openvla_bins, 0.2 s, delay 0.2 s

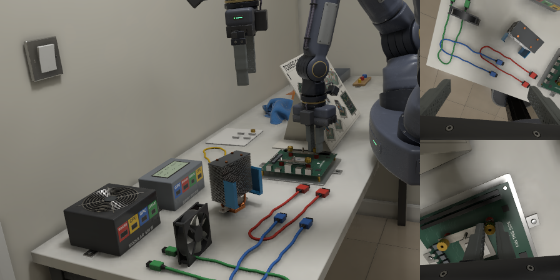R 294 20 1297, 10 95 30, 70 15 -70, 15. L 71 -129 893, 10 95 31, 20 -32 93, 110. Base. Camera 500, -10 -95 -31

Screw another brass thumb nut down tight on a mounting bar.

128 128 129 125 103 120 69 128 128 128 128 128 128 255 128 128 128
